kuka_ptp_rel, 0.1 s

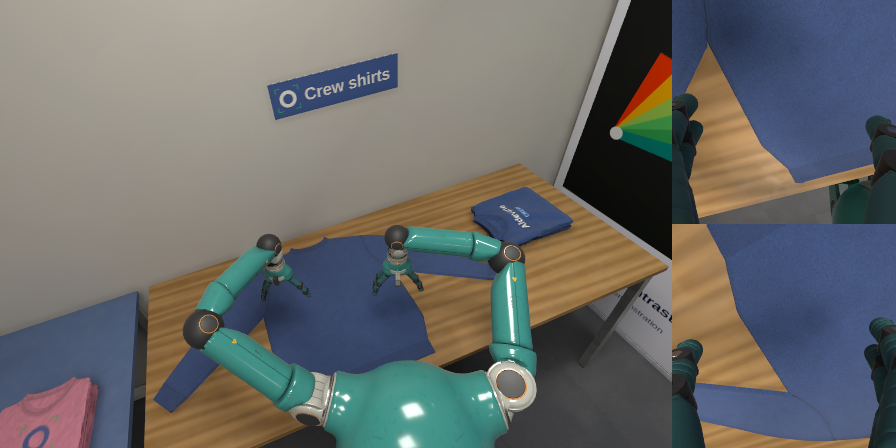R joints 135 44 -72 98 112 -98 -5, 435 7 204, 1 0 -100, 0 100 0, 126, tips 0 -75 146, 12 74 147, -12 74 147. L joints 25 132 9 104 -50 83 -66, 424 378 203, 1 0 -100, 0 -100 0, 126, tips 0 75 145, 12 -74 147, -12 -74 147. Torso joints 362. Base. Camera -317 59 1185, 73 11 -67, 5 -99 -11

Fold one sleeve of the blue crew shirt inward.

R: PTP_REL {A1 0.28, A2 0.06, A3 0.13, A4 0.63, A5 0.17, A6 0.02, A7 0.67}
L: PTP_REL {A1 1.73, A2 -0.70, A3 -0.83, A4 0.81, A5 -0.48, A6 0.48, A7 0.52}
SET_base({forward 15.9, left -4.1, turn_left -2.42})
